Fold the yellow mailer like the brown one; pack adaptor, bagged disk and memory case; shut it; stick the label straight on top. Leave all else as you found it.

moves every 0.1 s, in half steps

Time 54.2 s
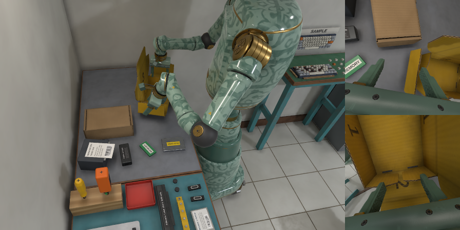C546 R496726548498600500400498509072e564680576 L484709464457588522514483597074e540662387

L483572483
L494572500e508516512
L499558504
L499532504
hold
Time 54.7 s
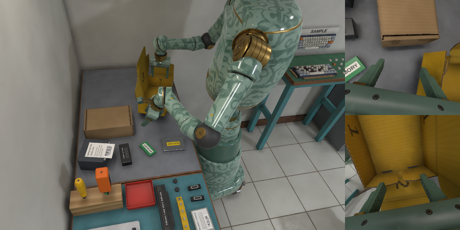C546 R496726548498600500400498509072e564680576 L482724462457588522513482598074e542665389

L500502503
hold
L499500504
L501496520
L502492537
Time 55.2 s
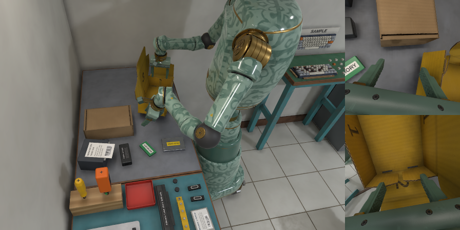C546 R496726548498600500400498509072e564680576 L482724463457588522513482597074e542665390

L505488546
L505486549497500500500
L506492545489500501500
L504498541483500501500
L504500544482500503500
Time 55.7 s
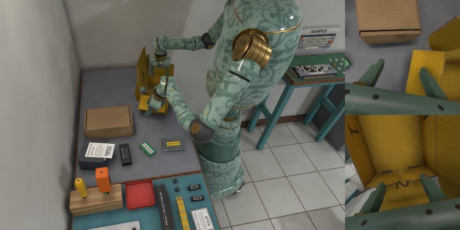C546 R496726548498600500400498509072e564680576 L484721475456589516513489598074e539671401

L505500546485500502500
L505504546486500501500
L506508545489500501500e488512553
L506510542490500502500
L504514538492500501500
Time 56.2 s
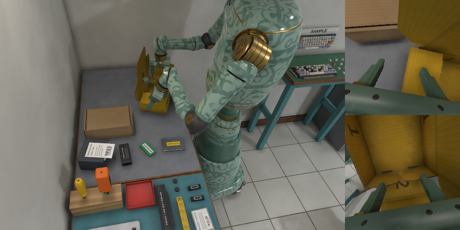C546 R496726548498600500400498509072e564680576 L485722487454589505513501599074e536675416

L502518537495502503500
L501520535498502506473
L502520537498500506500
L505520536496500502470
L505516525
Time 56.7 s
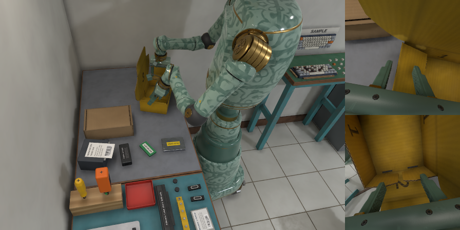C546 R496726548498600500400498509072e564680576 L487726496451587502513505599043e537678426

L501514511
L499520502
L497524500497500500497
L497528497494500500500
L497532495492500501493
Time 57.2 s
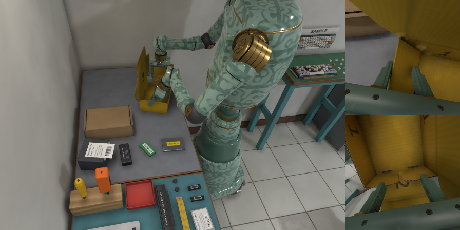C546 R496726548498600500400498509072e564680576 L487731497451587500513507599040e537678429

L498534490489500501500
L498532493492500501490e495498509
L496526489494500500500
L498526490497500497490
L496522489497500497489
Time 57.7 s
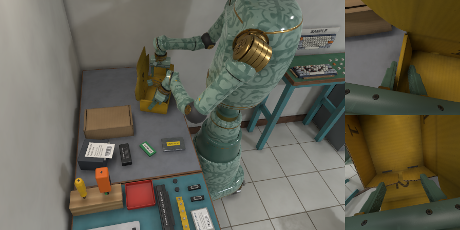C546 R496726548498600500400498509072e564680576 L486737494450586495514513598023e537678429

L498518490498500499500
L498520493497500503500
L498520493498500506500
L498522496498502509500
L498524496498502509500
